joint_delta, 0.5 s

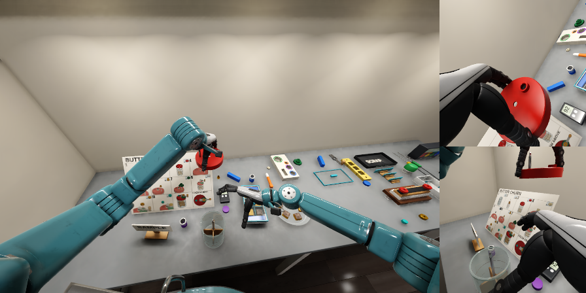R joints 45 34 -77 86 118 -31 -25, 374 10 206, -42 60 -68, 69 70 19, 96, tips 15 -27 114, 21 120 115, 4 120 116. L joints 44 19 -40 107 19 -94 36, 512 108 342, 7 1 -100, -99 14 -7, 96, tips 15 17 121, 21 -106 124, 4 -104 126. Torso joints 564. Base. Head 8 40. Camera 99 11 751, 76 10 -65, 13 -99 0

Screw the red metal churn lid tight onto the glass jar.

R330430649280689433363500t500500500i500500500m500501500 L376470400647302351701496t500486504i499509503m500507500
